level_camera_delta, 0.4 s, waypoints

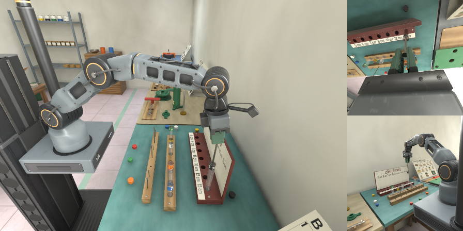R 148 322 421, 17 99 0, 1 0 -100, 11. Base. Camera 1388, 1 50 87, 100 -2 0

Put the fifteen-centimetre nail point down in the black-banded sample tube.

R498579500499500499497
